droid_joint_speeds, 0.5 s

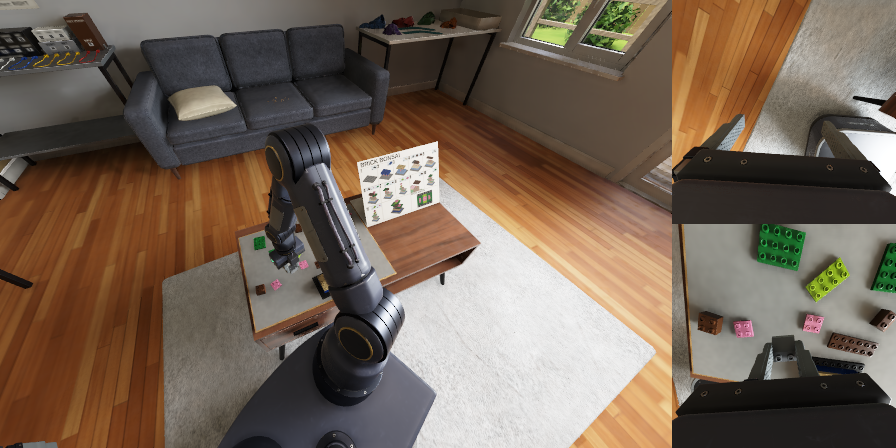R joints -4 44 -19 113 -17 22 12, 415 -255 507, 0 0 -100, -11 -99 0, 30. L joints 27 29 -5 97 -21 46 -17, 421 437 597, 0 0 -100, 0 -100 0, 110. Torso joints 227. Base. Head -49 50. Camera 23 -57 1244, 42 -48 -77, -75 -66 0

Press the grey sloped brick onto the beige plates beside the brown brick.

[0.35, -0.31, 0.21, 0.40, -0.69, -0.11, -1.18, 1.00, 0.00, 0.00, 0.00, 0.00, 0.00, 0.00, 0.00, 0.00, 0.000, 0.000, 0.000, 0.000, 0.00, 0.00]
